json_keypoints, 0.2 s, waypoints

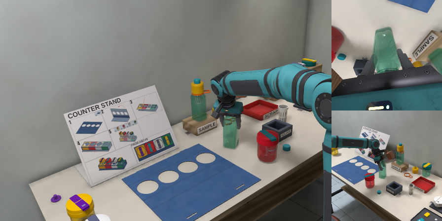R 704 -134 903, 19 -28 -94, 84 54 1, 57. Camera -263 613 1534, 83 -38 -41, -46 -88 -10
{"arm": {"points": [681.8, -101.2, 1016.0, 671.6, -155.2, 902.5, 736.7, -113.4, 903.1]}}

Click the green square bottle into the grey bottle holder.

{"arm": {"points": [683.3, -100.7, 1036.1, 676.6, -151.6, 922.9, 731.7, -117.0, 922.7]}}
